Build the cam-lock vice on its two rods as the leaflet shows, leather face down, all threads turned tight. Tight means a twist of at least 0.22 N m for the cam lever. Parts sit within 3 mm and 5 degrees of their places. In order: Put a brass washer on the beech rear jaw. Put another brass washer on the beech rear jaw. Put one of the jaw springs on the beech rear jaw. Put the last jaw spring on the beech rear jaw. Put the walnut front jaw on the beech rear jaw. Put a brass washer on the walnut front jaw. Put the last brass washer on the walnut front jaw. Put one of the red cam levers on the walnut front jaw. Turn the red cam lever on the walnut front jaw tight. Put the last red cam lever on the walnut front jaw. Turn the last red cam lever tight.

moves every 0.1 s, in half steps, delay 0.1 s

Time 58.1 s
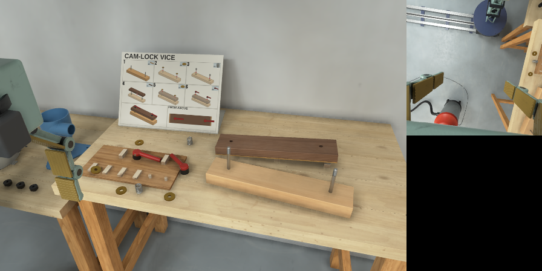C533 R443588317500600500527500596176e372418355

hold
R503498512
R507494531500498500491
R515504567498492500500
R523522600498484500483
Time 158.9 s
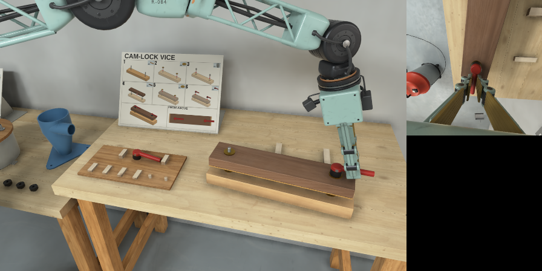C533 R595636410529595488536500593013e457525409

R498498502500504500500
hold
hold
hold
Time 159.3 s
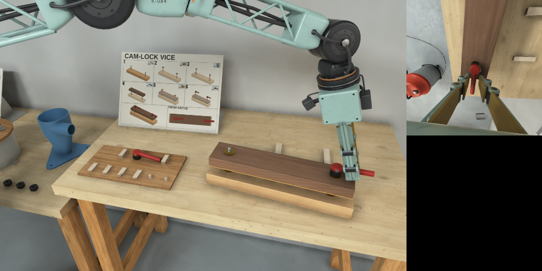C533 R595636411529595488538500592030e457524410

R502500500500496500477
R502500502500494500500
R500500500500502500500
R498500496500512500500
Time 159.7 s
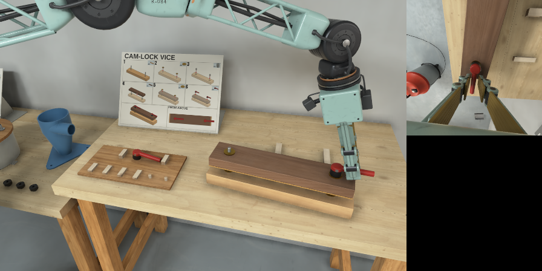C533 R595636411529595489536500593019e457524409

R498500496500516500500
R498500496500518500500
R498500498
R498500498500508500500
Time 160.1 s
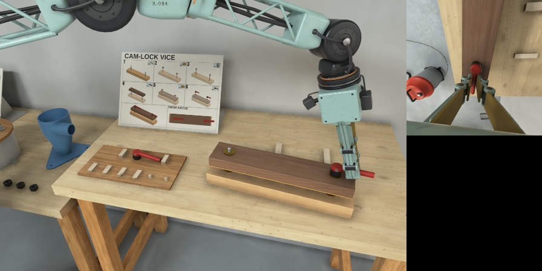C533 R595636410528595486544500590013e457526410

hold
hold
R498500500500506500516
hold
hold
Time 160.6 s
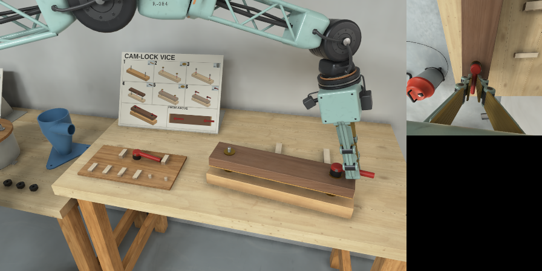C533 R595636410528595486545500589014e457526410

hold
hold
hold
R500480500
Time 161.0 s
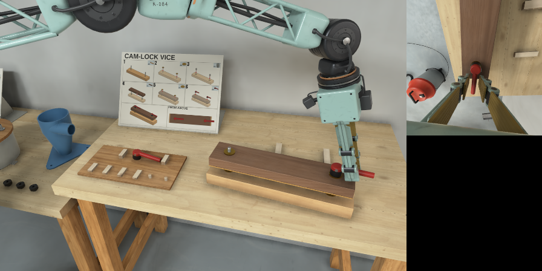C533 R594636410527595486547500589029e457526410

R496456500
R479424508
R458412517500500502500
R431424528500498504500
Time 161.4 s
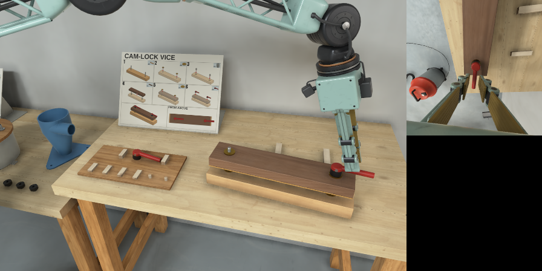C533 R592626411528595485547500588030e456518411

R411452536503498508500
R396480540503498510503
R384490545504498514500
R373498550504496518505
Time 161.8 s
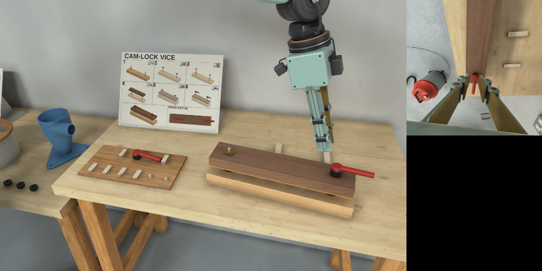C533 R573617418526596487545500589030e446491414

R371508550506496519500
R372514548506496519506
R374518548506496519500
R375522552506496519508
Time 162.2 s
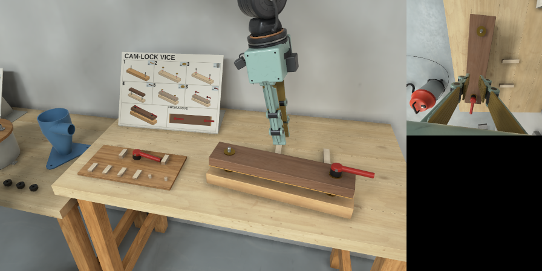C533 R547618428518598491542501591030e435472418

R375524550506496519500
R375526550506496521500
R374528548506496521500
R374530548506496519503
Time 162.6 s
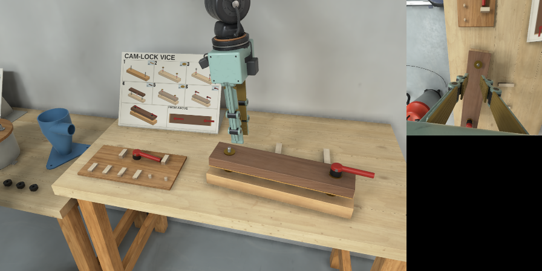C533 R521623439509599495539501592038e427462423

R375530550506496519500
R377532550506496519500
R379534549506496519500
R379536549508496519503
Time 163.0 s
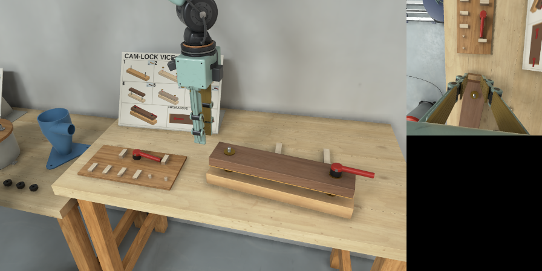C533 R495629449499600498536502593040e421456428

R379536549508496519500
R378538547508496517500
R379540549508496517500
R379542549508496515500
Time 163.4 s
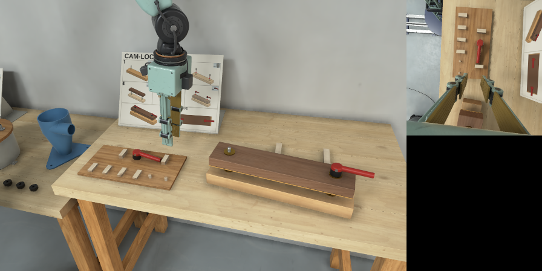C533 R470636459490600502533501594043e417454434

R382546547505496513500
R390546544505498511503
R409546536
R435544527
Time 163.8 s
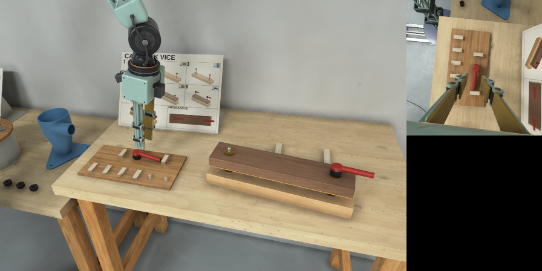C533 R447645468484599505532500595047e414454443

R464536516
R487526507
hold
R502504500
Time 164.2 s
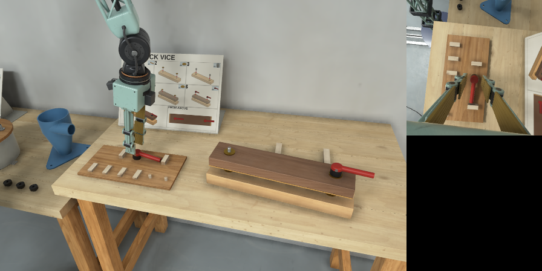C533 R440651471483598505532500595046e415458448

hold
hold
R500516502
R498532502
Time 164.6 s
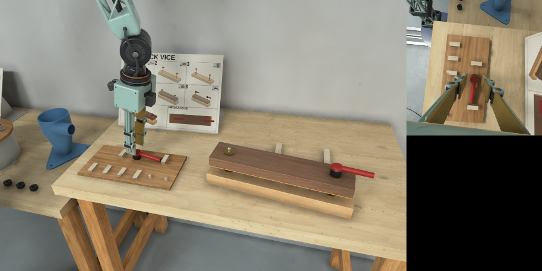C533 R440652471482598506532500595047e416458448

R498542500
R500536500500498500500
R500526500
R500516500
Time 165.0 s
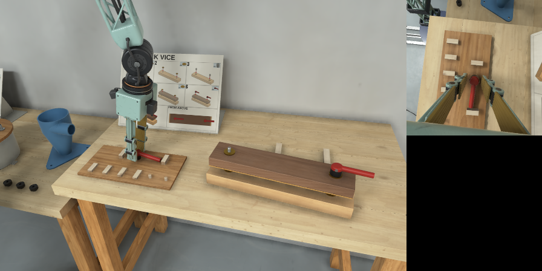C533 R440659471482598506531500595047e420464450

R500508500
R500502500
hold
hold
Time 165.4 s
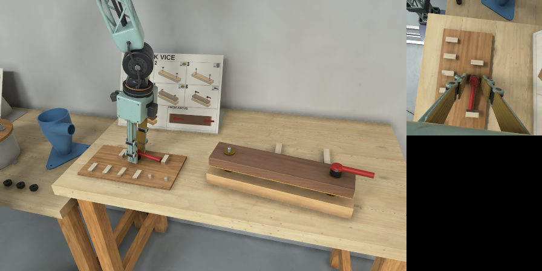C533 R440661471482598506531500595046e421466450

R500500500500500500473
hold
hold
hold
